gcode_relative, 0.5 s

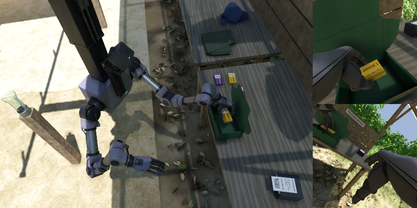R 521 -284 175, 39 18 -91, 82 38 42, 96, tips 15 -12 123, 26 105 124, 5 106 125, -16 106 122, -40 102 103. L 728 254 115, 22 -23 -95, -79 -61 -4, 48, tips 15 -13 125, 23 -76 125, 5 -76 125, -13 -75 122, -34 -75 109. Base. Camera 866 -570 1346, -38 45 -81, 85 52 -11

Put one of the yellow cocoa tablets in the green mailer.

T2 G91 G1 X0.4 Y-1.9 Z-71.9 A2.0 B1.4 C0.5 S32.5
